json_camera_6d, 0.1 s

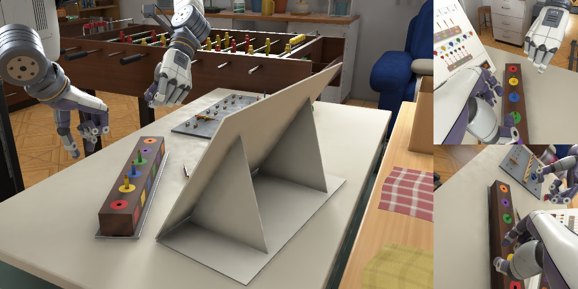R -254 7 781, 0 92 40, 50 -34 80, 10, tips 15 29 124, 15 64 125, 6 43 74, -10 40 66, -22 39 60. L -150 -84 892, -55 81 18, -28 -38 88, 19, tips 17 -24 107, 17 -71 108, 6 -44 75, -10 -40 66, -21 -39 60. Base. Camera 448, 0 -92 -40
{"right": {"position": [-0.254, 0.007, 0.781], "rotation": [-0.867, -0.195, 0.458, 0.498, -0.344, 0.796], "gripper": 0.010, "thumb": [0.015, 0.029, 0.124], "index": [0.015, 0.064, 0.125], "middle": [0.006, 0.043, 0.074], "ring": [-0.010, 0.040, 0.066], "little": [-0.022, 0.039, 0.060]}, "left": {"position": [-0.150, -0.084, 0.892], "rotation": [-0.787, -0.435, -0.438, -0.277, -0.384, 0.881], "gripper": 0.019, "thumb": [0.017, -0.024, 0.107], "index": [0.017, -0.071, 0.108], "middle": [0.006, -0.044, 0.075], "ring": [-0.010, -0.040, 0.066], "little": [-0.021, -0.039, 0.060]}, "base": [0.000, 0.000, 0.000]}

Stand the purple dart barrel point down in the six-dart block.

{"right": {"position": [-0.253, 0.007, 0.781], "rotation": [-0.867, -0.194, 0.458, 0.498, -0.344, 0.796], "gripper": 0.009, "thumb": [0.015, 0.029, 0.124], "index": [0.015, 0.064, 0.125], "middle": [0.006, 0.043, 0.074], "ring": [-0.010, 0.041, 0.066], "little": [-0.021, 0.039, 0.060]}, "left": {"position": [-0.142, -0.072, 0.899], "rotation": [-0.774, -0.331, -0.540, -0.426, -0.360, 0.830], "gripper": 0.019, "thumb": [0.017, -0.022, 0.106], "index": [0.017, -0.068, 0.108], "middle": [0.006, -0.044, 0.074], "ring": [-0.010, -0.041, 0.065], "little": [-0.021, -0.039, 0.059]}, "base": [0.000, 0.000, 0.000]}
